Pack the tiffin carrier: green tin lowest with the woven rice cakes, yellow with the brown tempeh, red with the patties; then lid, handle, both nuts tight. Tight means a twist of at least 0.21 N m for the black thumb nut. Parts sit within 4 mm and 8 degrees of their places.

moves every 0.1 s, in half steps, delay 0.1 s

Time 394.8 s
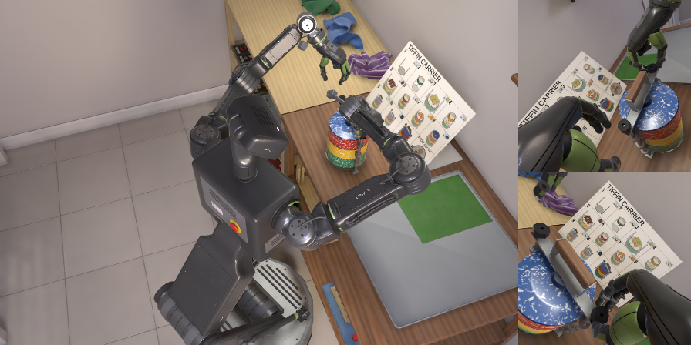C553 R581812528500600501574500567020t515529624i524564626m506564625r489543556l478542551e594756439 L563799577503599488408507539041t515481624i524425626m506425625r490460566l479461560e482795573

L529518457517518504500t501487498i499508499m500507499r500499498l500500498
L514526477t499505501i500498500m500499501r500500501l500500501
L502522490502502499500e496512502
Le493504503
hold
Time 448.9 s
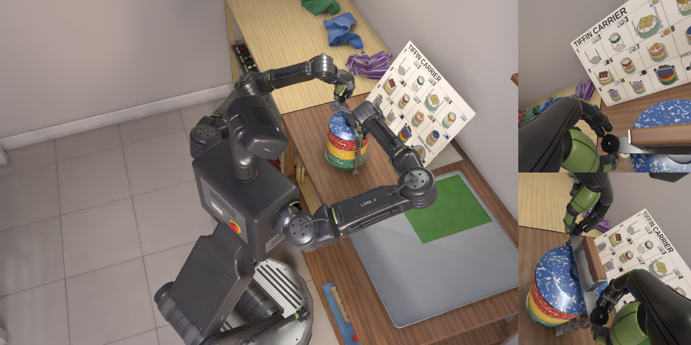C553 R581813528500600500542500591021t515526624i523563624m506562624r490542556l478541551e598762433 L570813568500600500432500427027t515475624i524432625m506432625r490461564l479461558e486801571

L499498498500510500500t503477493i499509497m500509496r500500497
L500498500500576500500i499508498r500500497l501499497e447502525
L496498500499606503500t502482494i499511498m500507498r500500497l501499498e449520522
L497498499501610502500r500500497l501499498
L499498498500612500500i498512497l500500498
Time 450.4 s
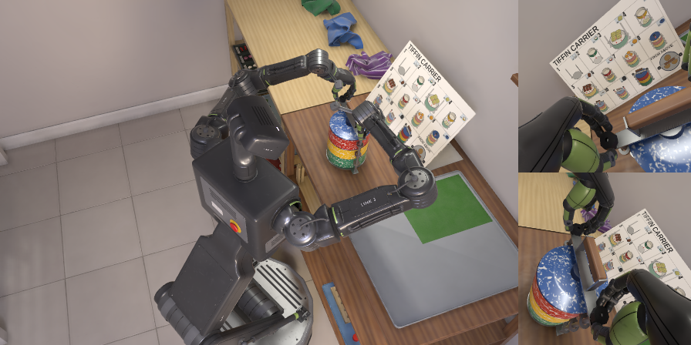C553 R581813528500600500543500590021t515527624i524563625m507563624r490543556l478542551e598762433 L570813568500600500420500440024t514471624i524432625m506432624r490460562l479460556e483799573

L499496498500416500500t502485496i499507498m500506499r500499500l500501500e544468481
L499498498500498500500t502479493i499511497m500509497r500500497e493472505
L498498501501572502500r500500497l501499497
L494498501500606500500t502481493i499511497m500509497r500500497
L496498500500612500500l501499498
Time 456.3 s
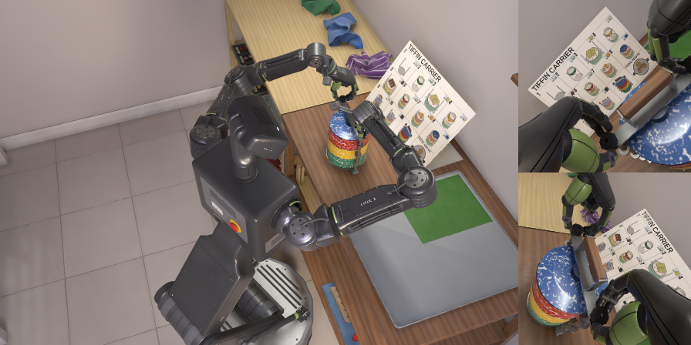C553 R581813528500600500543500590021t515527624i523563625m507563624r490543556l478542551e598761432 L570813568500600500402500480025t514471624i524432625m506431624r490457556l478458551e477797575

L499496498499410498500i499499500m500503501r500503510l501503509e540476487
L499498498499410498500t501501500
L499498498500424500500m500504500
L499496498501492502500t501497500i500502500m500501500l500500502
L499500498501566502500t501488497i499506499m500504498r500500498l500499498
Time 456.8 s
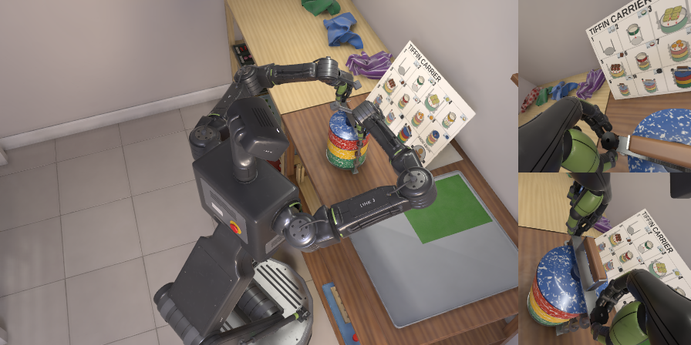C553 R581813528500600500543500590021t515527624i523563625m507563624r490543556l478542551e598762432 L570813568501600500446500416025t515472624i524431625m506434625r490460565l479461560e487792571

L496498500500604500500t502480494i499510498m500508497r500500497l501500497
Rt500508499i499497499 L496498500500610500500l501500497
L497498499500610500500t500481494i499509498m499510496r500500497l501500497e473512509
Rt501508498 L499498498500606500500t500486495i499507498m499508497
Rm499496499 L499498498498606501500t500495498i500503499m500503499r500499500l500500501
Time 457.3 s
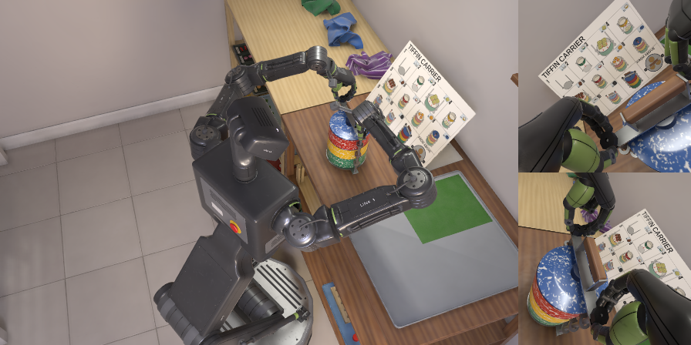C553 R581813528500600500543500590021t515527625i523563625m507563624r490543556l478542551e598762432 L570813568499600501402499483019t517468624i524434625m506434625r490460562l479461556e477796575

Rt501508498i500498499 L499498498497600499500t500501500i500499500m501499500r500500502
L498498496499536498500t500502500i500497500m501497500
Rt501509498i500497499 L498498496502454499500
L497498497502406499500i500499500
Rt501510498 L497496499499396498500i500501500m500501500
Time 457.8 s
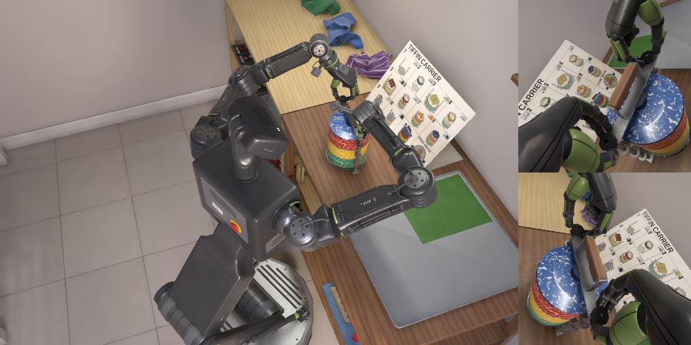C553 R581813528500600500543500590021t515527624i523563625m506562625r490543556l478542551e598761432 L570813568499600500401499517025t517471624i524431625m507431625r490460563l479461557e477797575

Rt501511498i499495499m500494498 L499496498499394498500m500501500
L501496497499392498500t498502501i500500501r500500502l500500502
L501498497502390499500t498500501m500504501r500500503e549470483
L499496498500390500500i500499500m500504500
Rt501509498i499496499m500495498 L499496498500446500500t499500500i500502499m499500500
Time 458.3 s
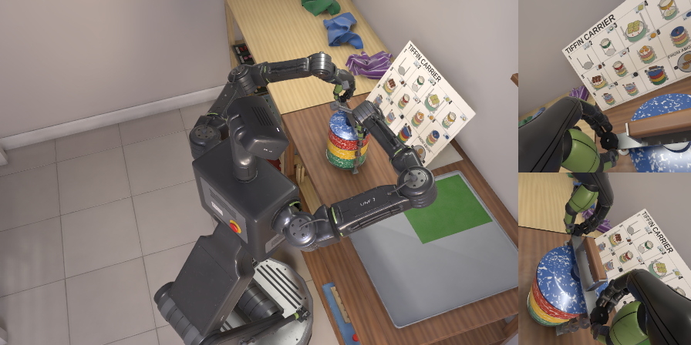C553 R581813528500600500543500590021t515527625i523563625m506562625r490543556l478542551e598761433 L570813568500600500426500433025t515472624i524431626m507432625r490460565l479461559e482793573

Rt501508498i499497499m500496498 L499500498501534502500t501490497i499508498m500503498r500500499l500500499
Rt500507498r500500501 L497500499501592502500t502482495i499511498m500507497r500500497l500500497
R497498499499500498500t500506499i500497499m500497499l501499501 L496498500500608500500t502480494i499511498m500509497l501500497
Rt500507499m500496499r500499501 L497498499500610500500t502479493i499512497m499509497r500500497
Rt501510498i500496499m500495498 L497498499500608500500t501481494r500500497l501499498
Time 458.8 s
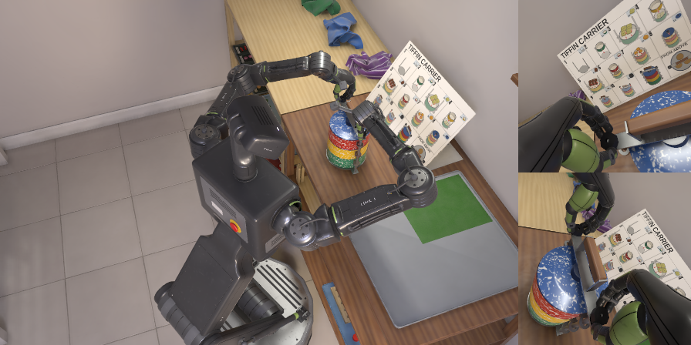C553 R581813528500600500543500590021t515527624i523563625m506562625r490543556l478542551e598761433 L570813568499600500410500456019t515468624i524434625m506435625r490460564l479461557e479794575

Ri499496499 L499498498500606500500t501490497i499506498m500504498r500500499l500500499
Rt501509498i499497499r500501499l500501499 L499498498498606501500t500501500i499500500m501500500r500500501l499500501
Rt500507498 L498498496497568499500t500502500i500497500m501497500r500500502
Rm500496499 L498498496499486498500t500503500i500497500m500497500l500500501
Rl500500501 L497498497502420499500i500497500m500497500e466496512
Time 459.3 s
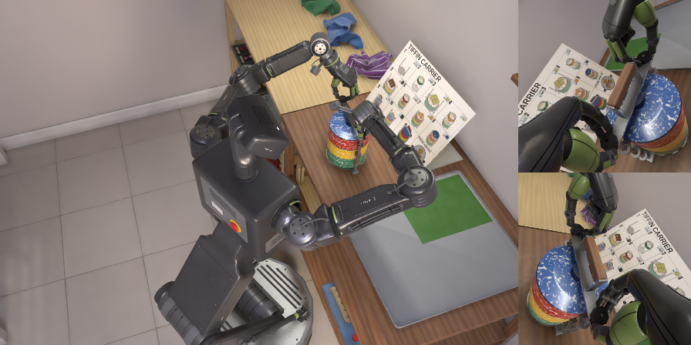C553 R581813528500600500543500590021t515527625i523563625m506562625r490543556l478542551e598761433 L570813569500600500409500541022t515471624i524433625m506434625r490460563l478461557e481796574

Rt500510498m500496499 L497498497502398499500i500499500
Rt501512498i499496499m500494498 L498496496499394498500t500502500m500501500l500500501
Rt501511498i499495499l501500500 L501496497499392498500m500501500r500500501
Rt501510498 L501496497499390498500t500498500i500505500m500499500r500500503l500500503e542474486
Rt500508498i500496499m500495498 L501496497500390500500
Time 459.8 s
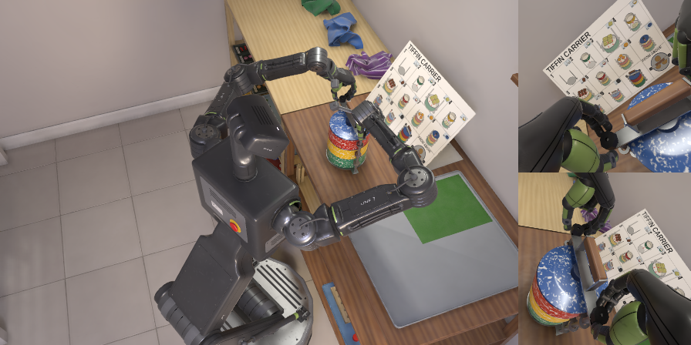C553 R581813528500600500543500590021t515527625i523563625m506562625r490543556l478542552e598761433 L569813569500600500410500457027t515473624i524430625m506432625r490460564l478461557e478794575

Rt500506498i500497499m500496498 L501498497500416500500i500505500
Rt500505499i500498499m500497499r500499501 L499498498500498500500t500495499i499502499m500504500r500500499l501500500
Rt500505499r500499502l500499501 L497498499501574502500t501487496i499505498m500508498r500500497l501500497
Rt500507498i499497499m500496498 L494498501501606502500t502481494i498508497m500510497
Rt500510498i499496499m500495498r499500500 L494498502500610500500t501481493i499509497m500508497r500500497e457516516
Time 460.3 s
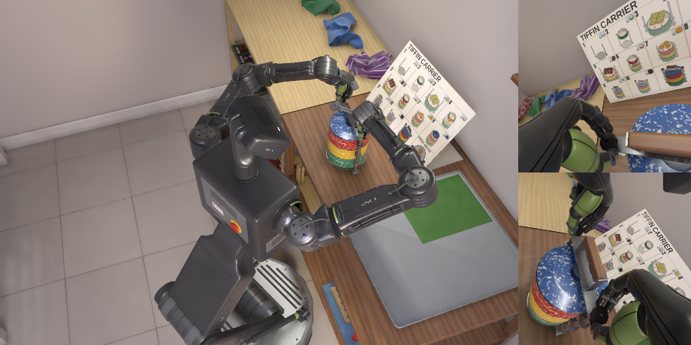C553 R581813528500600500542500591021t515527624i524563625m506563625r490542557l478542552e598761433 L570813568500600500426499433021t516470624i524434625m506433625r490460565l479461559e482792573

Rm500494498l500500499 L498498501500608500500t500483494m500508497r500500497l501500497
Rt500511498i499495499r500501498 L498496501499608498500t499487496i499508498m500507498r500500498l500500498
L500498500499608498500t500497499i499502499m500502499r500500501l500500501
Rt500509498l501501499 L499498498499592498500t500502500i500498500m500499500
Rt500508498i500497499m500496498 L499498498499520498500t500502500i500498500m500498500
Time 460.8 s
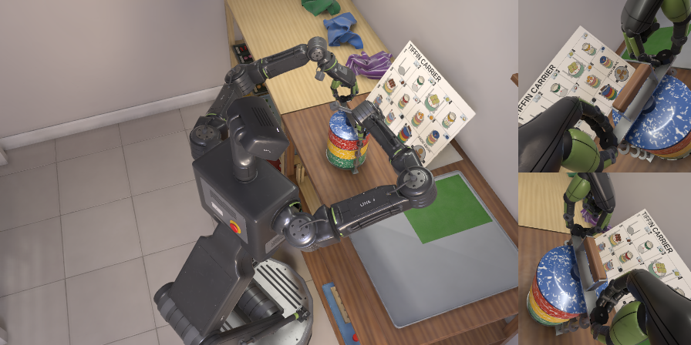C553 R581813528500600500543500590021t515527625i523563625m506562625r490543556l478541551e598762433 L570813569499600501403499525019t517468624i524435625m506433624r491460562l479461556e479796575

Rt500506499i500498500m500497499l501500500 L499496498499440498500i500498500m500498500
Rt500505499i500499500m500498499r500499501l500499501 L497496497500402500500i500499500
Rr500499502l500499502e503502501 L498496496499396498500e485480504
Rt500504499r500499503l500499503 L501498497499394498500i500501500
Ri500499499r500499503 L499496498499392498500t498500501i500502501m500502501r500500503l500500502
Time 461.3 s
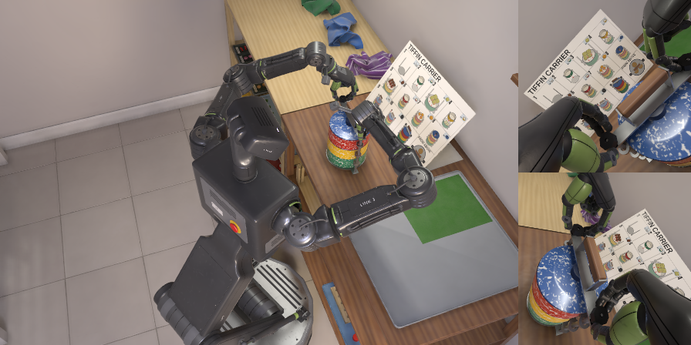C553 R581813528500600500543500590022t515527625i524563625m506563625r490542557l478541552e598762433 L569813569500600500403500474025t517471624i524432625m506431624r491460563l479461557e477793575

Rt500503499m500498499l501499502 L501498497500390500500t498503501i500503501m500503501
Rt500505499i499498499m500497499 L501496497500394500500i500499500m500504500l500500502
Rt500509498i499497499m500495498l501500500 L498496496500462500500t500498499i499502499m500501499
Rt501511497i499495499m500494498r500501498l500501498 L498498496501550502500t501487497i499506498m500504498r499499498l500500499e469504513
Rt500511497 L496500500501598502500t502479494i499511498m500508497r500500497l500500497
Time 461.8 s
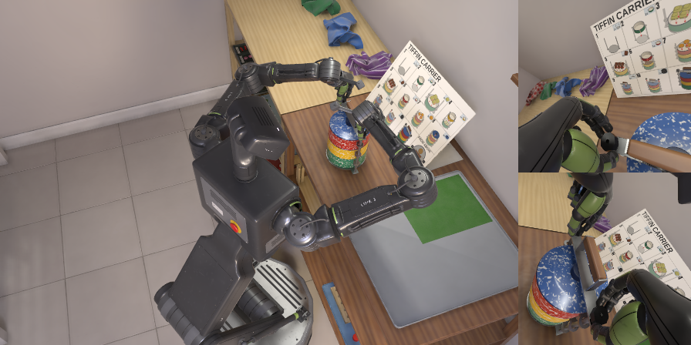C553 R581813528500600500542500591021t515527624i523564625m506563625r490541560l479540554e598762433 L570813568500600500443500417025t515473624i524433625m506434625r491460566l479461559e486790572

Rm500493498r500501497l500501498 L496498500500610500500t501479493i499511497m499509497l501500497
L497498499500610500500t501479493i498512497m499509497r500500497
Rl500501499 L499498498498608501500t501482494m499508497r500500497l501499498
L499500498498606501500t501483495i499511497l500500498
L498500496498604501500t501485495m500506498r500500497l500500498
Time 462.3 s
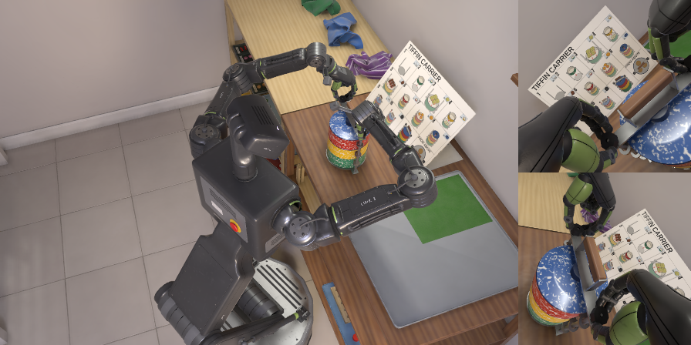C553 R581813528500600500543500590021t515527624i523563625m507562625r490542557l478541552e598761433 L570813569499600501400499498019t516468624i523434625m506435624r490460562l479461556e476794575

Rt500510498i499496499m499495498r499501499l500500499 L498498496499578498500i499510497l500500498
L498498496499538498500t501487496r500499497l500499498
Lt501487496i499508498m501505499l500499498
Rt501510498i500497499 Ll500499498
Rt501508498m500496498 Lt501488496i499507498m500504498r499499499
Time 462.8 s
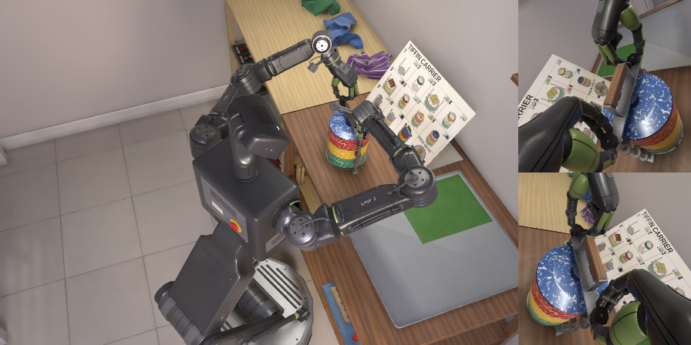C553 R581813528500600500543500590021t515527624i523563625m506562625r489543556l478542551e598761433 L570813569500600500414500551019t515469624i523434625m506435624r491459558l479460553e482795573

Ri500498499 L498500496500502500500t501494499i499504499m500502499
Rt500508498l501500501 L498500496500504500500t501500500i499500500m499500500r500500501l500500501
Ri499497499 L498500496500482500500t500502500i500497500m500498500
Rt500510498i499496499m500494498 L498500496501444502500t500503500i500497500m500497500
Rt500511498i499495499 L497500497500418500500e459494516
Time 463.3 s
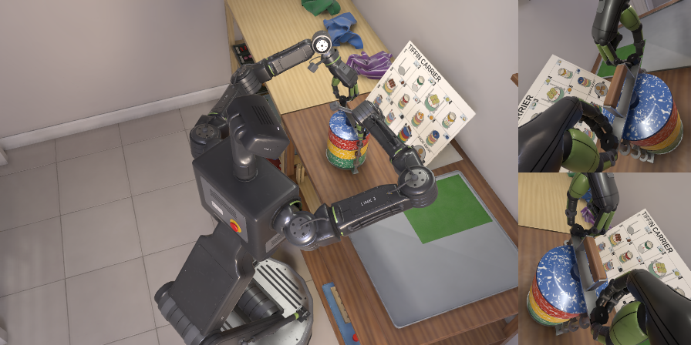C553 R581813528500600500543500590021t515527624i524563625m506562625r489543556l478542551e598761433 L570813569500600500412500548023t514471624i523433625m506434625r490459558l478459552e482795573

L497496499501410497500i501500500
L499496498499410498500t500501500i500501500l500501501
L501494497499410498500
Rt500508498i499497499m500495498l500500499 L501496497500410500500m500501500
Rt500506498m500496498 L499496498500410500500t501499500m500500501r500501503l501500502
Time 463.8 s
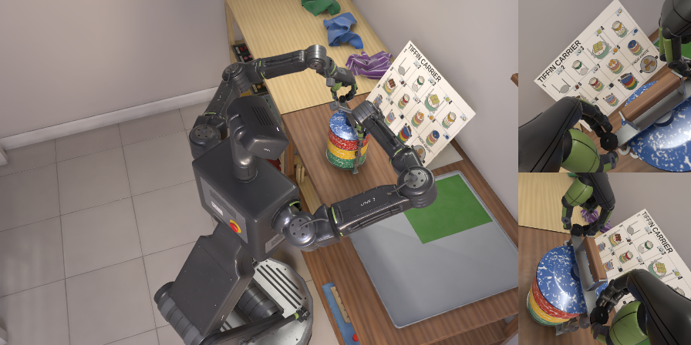C553 R581813528500600500543500590021t515527625i523563625m506562625r489543556l478542551e598761433 L570813569500600500404500471027t514473624i523432625m506432625r490459558l478460553e476792576

Rt500505499i500498500m500497499r500499501l500500501 L499498498500410500500t501497500i500504500m500503501r500501508l501501506
Rr500499502l501499502 L499498498500410500500m500504500
Rt500508498i500497499m500495498 L498498496500462500500i500501500m500501500e528490488
Rt500509498r500500499l501500500 L498498496501542502500t501489497i499504499m500503498r500499499l500500499
Rt500507498 L496498500501594502500t502481494i499508497m500506497r500500497l501500497
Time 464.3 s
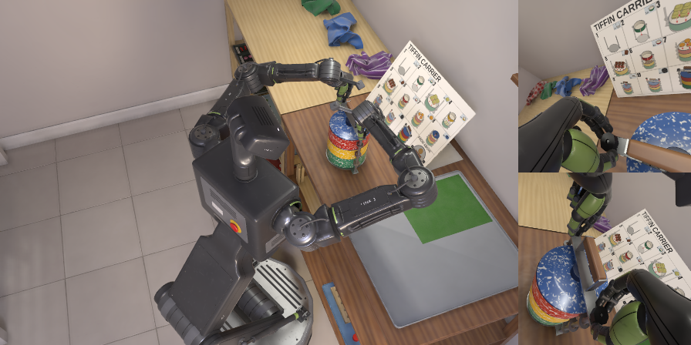C553 R581813528500600500543500590021t515527625i524563625m506563625r490542558l478541552e598761433 L570813568500600500445500416023t515472624i524434626m506435625r490460566l479461559e486788572

Rr500500499 L496500500500608500500t501481494i499509497m500508497
Rt500508498 L497498499498610501500t501481494i499512497m500509497r500500497l501499497
Rt500510498i499496499m500494498r500501499 L499498498498608501500m500510497r500500497
Rt501512498l500500499 L499498498499606498500t500491497i499506498m500505498r500500499l500500499
L499498498499604498500t500500499i500499500m500499500r500500502l500501501
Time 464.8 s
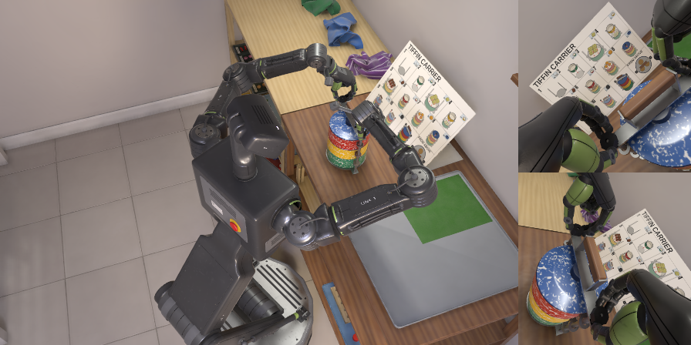C553 R581813528500600500543500590021t515527624i524563625m506562625r490543557l478541552e598761433 L570813569499600500400499495019t516469624i524434625m506435625r491460562l479460555e476794576

L498498496499566498500t500502500i500497500m500497500r500500502
Rt500509498m500495498 L498498496500486500500
Rt500507498i499498499m500497498 L497498497500422500500l500500501e466490512
Rt500505499m500497499r500499501l500500501 L497496499502398499500
Ri500499500m500497499r500499502l501500502 L499496498500394500500i500501500
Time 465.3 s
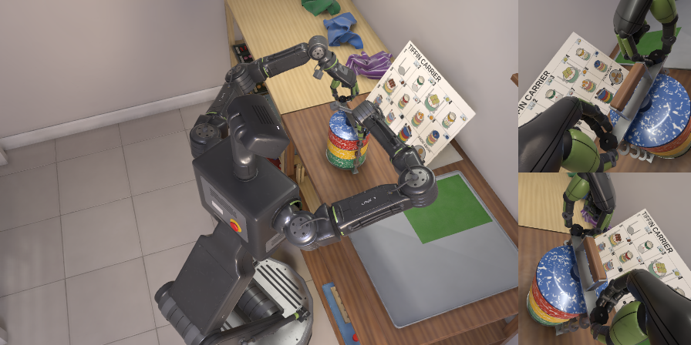C553 R581813528500600500543500590021t515527625i523563625m506562625r490543556l478541551e598761433 L570813568499600500401499515025t516472624i524432625m506432625r491460563l479461556e476794575

Rt500507499i500497500m500495499 L501496497499392498500
Rt501510498i500495499m500494498 L501498497501390497500t499501500i500502500m501499500r499500503l500500503
Rt500509498i499496499r500501499l500500499 L499496498501390497500t500494499i499503499m500502499r499500502l500500502
Rt500507498i499498499m500496498 L501496497500416500500t501486496i499507498m500507498r500499499l500499499e557476476
Rt500505499m500497499r500500499 L501498497501498502500t502478493i498510497m500510497r500500497
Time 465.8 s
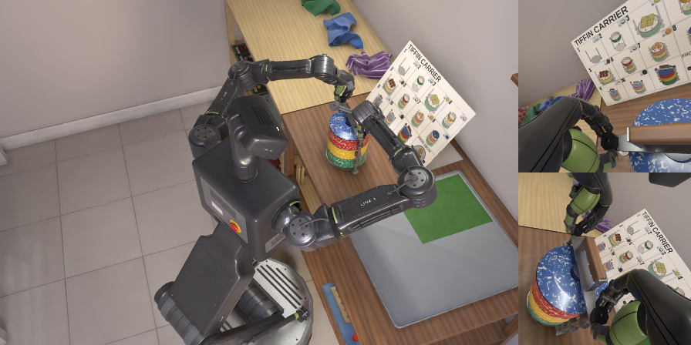C553 R581813528500600500543500590021t515527625i523563625m507563625r490543558l478541552e598761433 L570813568501600500440500420023t514471624i524433625m506433624r490460565l479461559e485787572

Rt500504499i500499500r500499501l501500501 L497498499501572502500r500500497
Rt500505499i500498500m500496499 L494498501498606501500t502483495r500500497l501499498
Rt500507498i500497499 L496498500500612500500t502481494i499510497r500500497l501499498
L497498499500608500500m499509497l501499498
Rt500506499i500498500 L499498498498606501500t501487496i499507498m499506498l500500499
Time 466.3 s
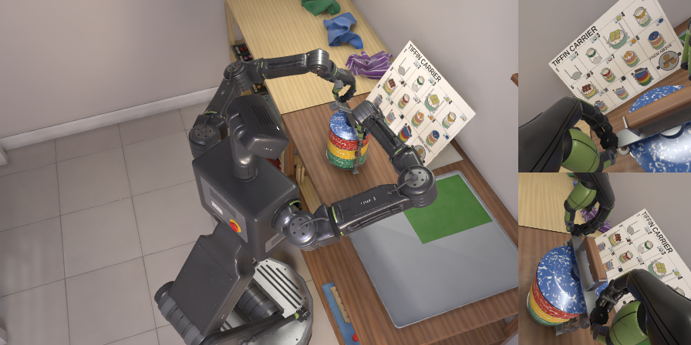C553 R581813528500600500543500590021t515526625i523563625m507563625r490542558l479541553e598761433 L570813568499600500405500467020t516468624i523434625m506434624r490460561l479460555e476791576

Rt500507499i499498500 L499498498498608501500t500496499i499502500m500502500r500500501l500500501
Rt500510498i499497499m499495498r500500499 L498498496499592498500t500502500i500499500m501499500
Rt500509498r500501498l500500499 L498498496499518498500t500502500i500498500m501498500
Rt500506499i500499500m500497499r500501499 L498498496499440498500e470492511
Ri500499500 L497496497500404500500i500499500
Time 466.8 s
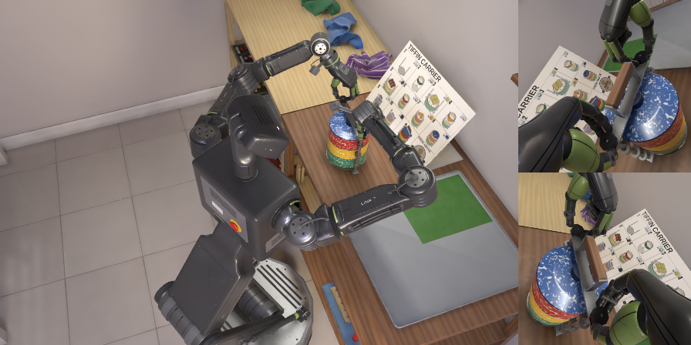C553 R581813528500600500543500590021t515527625i523563625m506562625r490542558l479541552e598761433 L570813569500600500407500538024t515471624i523433625m506433625r490460561l479459555e479794574

Rr500499501l500500501e501504502 L497496497500396500500i500501500e493498503
Rt500505499 L499496498499394498500
Rt500504499m500497499r500499501 L502498499499390498500i500499500m500499500r500500505l500502504
Ri500499499r500500502l501499502 L500496500502390499500t500498500i500501500m500501500
Rt500504499m500498499 L499496498502396499500t501490498i499505499m499505499r500500501l500501501
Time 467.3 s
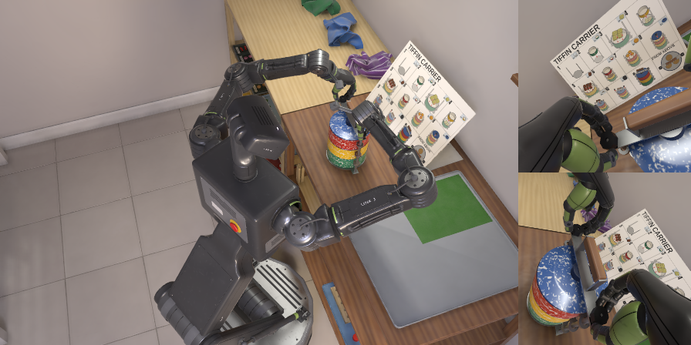C553 R581813528500600500543500590022t515527625i524563625m507563625r490542558l478541553e598761433 L570813569500600499416499446025t515471624i524431625m507431625r490460562l479460556e479791575

Rm500497499r500500502 L498496496500462500500t502481494i499509498m499509497r500500497l501500497
Rt500507498i499497499m500496498 L498498496500550500500t502480493i499509498m499508497l501499497
Rt500510497i499495499m499494497r500500499l500501499 L497500499501598502500t503481493i499511497m500508497r500500497l501499497
Rt500511497r500501497l500501498 L497498499501610502500t503482494m500507498r500500497
Rt500512497 L499498498498610501500i499512497l500500498
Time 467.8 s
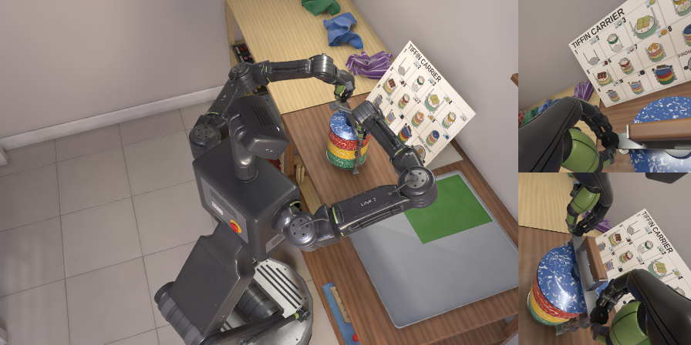C553 R581813528500600500543500590021t515527624i523563625m506562624r490542560l479541554e598762433 L570813569499600501413500451018t515467623i523432625m506435624r490460561l479460555e478793575

Rr500501497l500501498 L498498496498606501500t502484495i499511497m500506498r500500498l500500498
L498498494498606501500t501493498i499505499m500503499r500500499l500500499
L499500494498606501500t500501500i500499500m500499500r500500501l500500501
L499498494499552498500t500502500i500497500m500498500
L499498494499468498500m500498500e479496507
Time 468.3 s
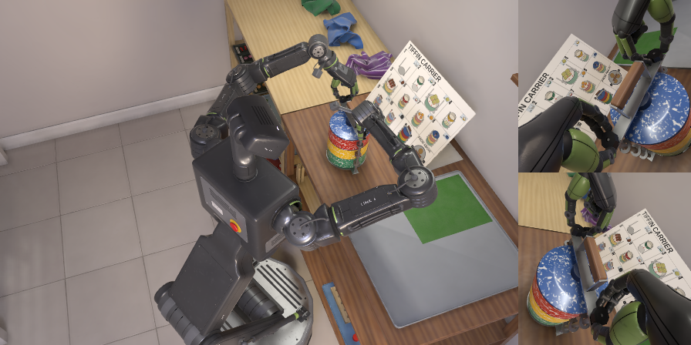C553 R581813528500600500543500590021t515527624i523562625m506562624r490543556l478542551e598761433 L570813569499600501407499536020t514468623i523432625m506435624r491460559l479460554e480795574

L496498495500412500500i500499500
L497498497500398500500i500502500
L499498498499394498500t502498499
L501498497499392498500
L501496497499390498500t501500500i500501500m501499501r499500505l500501505
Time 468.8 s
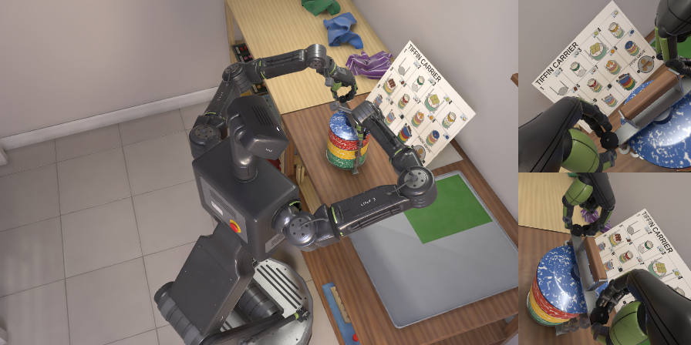C553 R581813528500600500543500590020t515527624i523563625m506562624r490543556l478542551e598762433 L569813569500600500404500472023t514470623i523431625m506432624r491460561l479460555e476793576

L501496497500390500500t502491498i500504499m500503499r499499503l500500503
L501496497500430500500t503482495i499508498m500507498r500499500l500499500e548480479
L499498498501516502500t503479493i499510497m500508497r500500497l501499497
L497498499501582502500t503481494m500507498r500500497
L496498500500606500500i499511497r500500497l501499498
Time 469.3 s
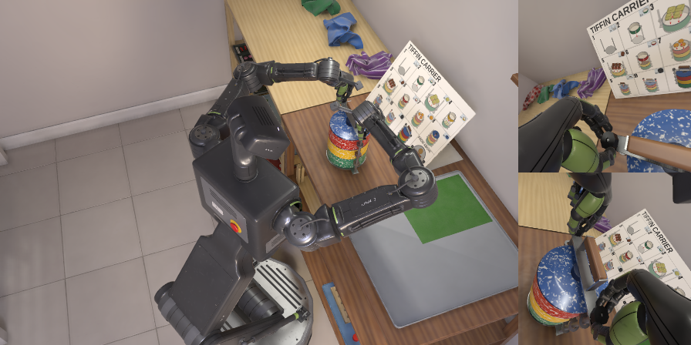C553 R581813528500600500542500591020t515527624i523563625m506562624r490543556l478542551e598761433 L570813568500600500437500422019t514468623i524432625m506435624r490459562l478460556e484789573

L497498499500610500500l500499498
L499498498500610500500r500499497l500500498
L498498496498608501500i498511497m500508497l500500498
L498498496498606501500
L498498494500592500500r500499498l500499498
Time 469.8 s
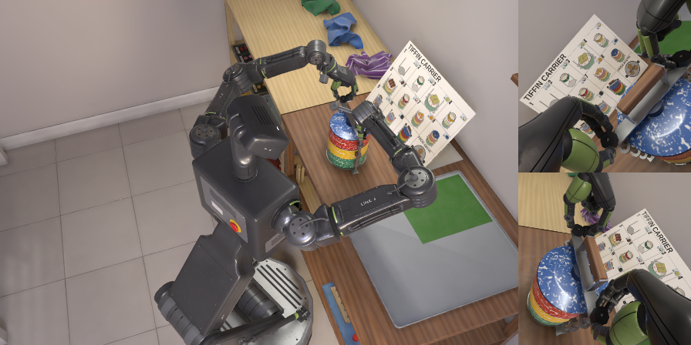C553 R581813528500600500543500590020t515527624i523563625m506562624r490543556l478542551e598761433 L570813569499600500401499510019t514467623i524432625m506434624r490459558l479459553e476794575

L499498494499554498500
hold
L497498493500504500500m500507498r499499499
hold
hold
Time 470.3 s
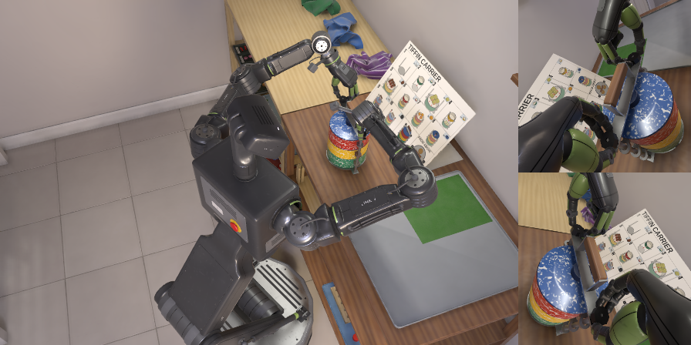C553 R581813528500600500543500590020t515527624i523563625m506562624r490543556l478542551e598761433 L570813569501600500414501551019t513467623i524433625m506434624r490458556l478458551e482795573

L498498496500500500500
hold
hold
L498498496
L499498498500500500500
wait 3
L498498494501502502500t504484495i498509498m500506498
L498500494499500503500t501493498i499504499m500503499
L498500494499468503500t500501500i500499500m500499500
L498500494500432500500t500502500i500498500m500497500
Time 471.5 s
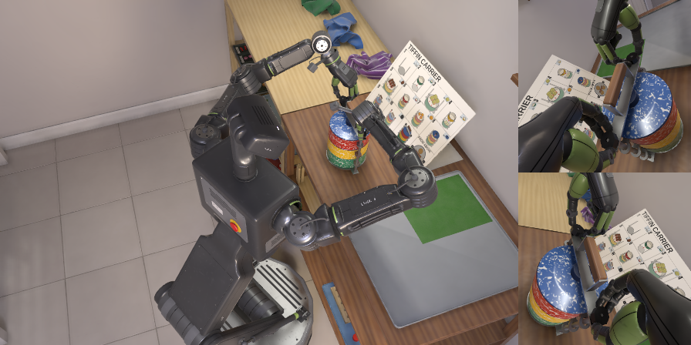C553 R581813528500600500543500590020t515527624i523563625m506562624r490543556l478542551e598761433 L570813569501600500414500552019t513468623i524433625m506435624r489457556l478458551e482795573

L496500495500414500500m500498500
L498498496500410500500
L499496498501410497500i500502500
L499496498501410497500
L499496498500410500500e525474492
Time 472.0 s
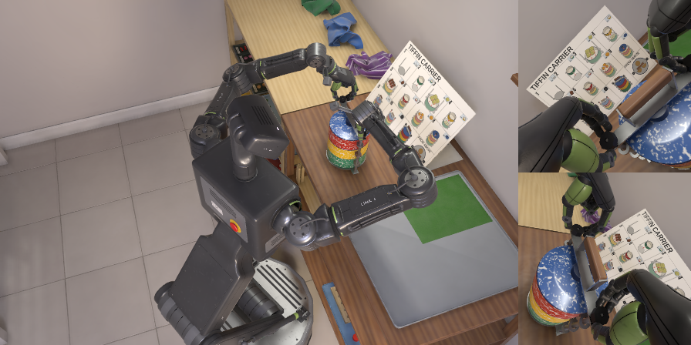C553 R581813528500600500543500590020t515527624i523563625m506562624r490543556l478542551e598761433 L570814568500600500402500481024t513470623i524431625m506432624r489457556l478458551e476794576

L499496498500410500500t502500501i500499500m500503501r501502510l501503509
L499496498500410500500
L501498497499422498500t502502501m500503501
L501498497500492500500t502496499i499502500m500500499l500500502
L499498498501568502500t502487496i499507499m500503498r500500498l500499498
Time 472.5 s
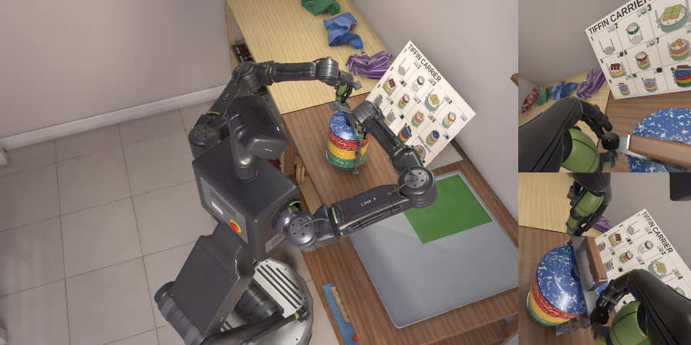C553 R581813528500600500543500590020t515527624i523563625m506562624r490543556l478542551e598761433 L570813569501600500446500416024t514472625i524431625m506435625r490460565l479461559e486789572

L496498500499604503500t502481494i499510498m500507497l501500497
L496498500500610500500t500480494i499509498m500509497r500500497l501500497e451516519
L498498501499608498500t499481494r499500497l501500497
L497498499499606498500t499485495i499507498m500508497r500500498
L497498499498606501500t500495498i500503499m500503499r500500501l500500501
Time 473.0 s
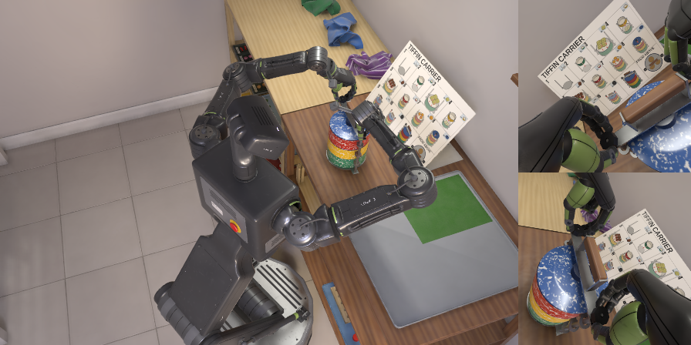C553 R581813528500600500543500590020t515527624i523563625m506562624r490543556l478542551e598762433 L570813568499600501402499483019t517468624i523434625m506434625r490460562l479461556e476793576

L499498498498600501500t500501500i500499500m500499500
L499498498499536498500t500503500i500498500m500498500
L498498496499454498500i500498500
L497498497500408500500i500499500
L497496499501396497500i500501500
